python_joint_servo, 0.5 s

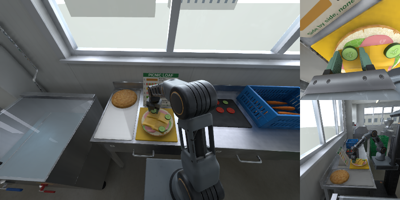R joints -21 27 103 0 49 40, 486 161 64, 0 0 -100, -33 -95 0, 48. Torso joints 519. Base. Camera 21 170 648, 70 3 -72, 4 -100 0
arm.servo_j([-0.362, 0.478, 1.803, -0.004, 0.859, 0.696])
arm.gripper.move(0.048)
torso.move(0.519)
base.move(0.000, 0.000, 0.000)

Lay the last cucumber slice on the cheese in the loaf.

arm.servo_j([-0.352, 0.443, 1.798, -0.003, 0.900, 0.690])
arm.gripper.move(0.051)
